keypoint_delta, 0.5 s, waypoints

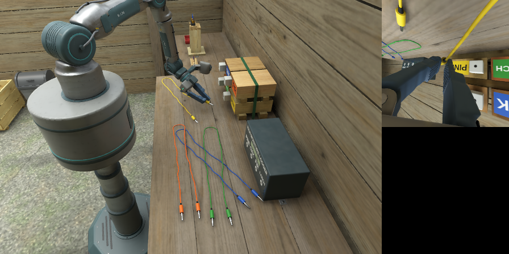R 56 727 1081, 68 56 -47, 63 -13 76, 11. Camera 810, -3 65 76, 100 4 0

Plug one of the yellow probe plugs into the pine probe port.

R499461476551501616516503609
